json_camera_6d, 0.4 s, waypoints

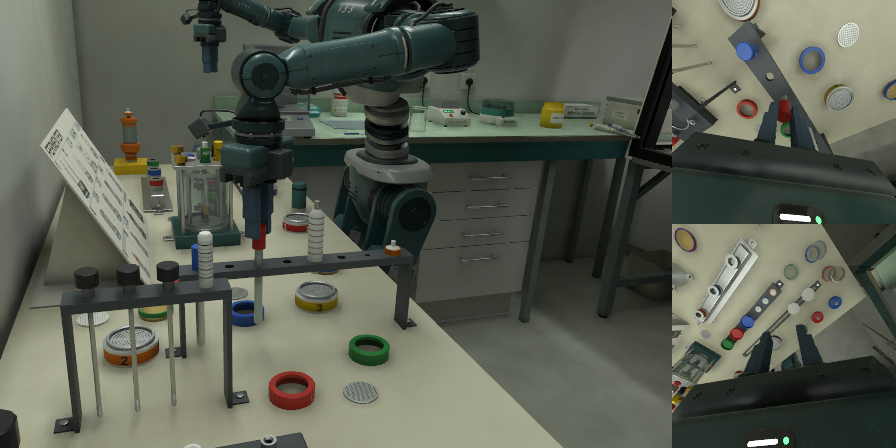R -363 -450 1659, -5 95 32, 23 -30 93, 34. L -109 4 804, -5 95 31, 44 -26 86, 17. Base. Camera 449, 5 -95 -32
{"right": {"position": [-0.363, -0.450, 1.659], "rotation": [-0.971, -0.117, 0.208, 0.234, -0.298, 0.925], "gripper": 0.034}, "left": {"position": [-0.109, 0.004, 0.804], "rotation": [-0.895, -0.178, 0.409, 0.444, -0.262, 0.857], "gripper": 0.017}, "base": [0.000, 0.000, 0.000]}

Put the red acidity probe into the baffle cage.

{"right": {"position": [-0.363, -0.450, 1.659], "rotation": [-0.971, -0.117, 0.208, 0.234, -0.297, 0.926], "gripper": 0.034}, "left": {"position": [-0.104, -0.100, 0.771], "rotation": [-0.895, -0.170, 0.412, 0.444, -0.255, 0.859], "gripper": 0.000}, "base": [0.000, 0.000, 0.000]}
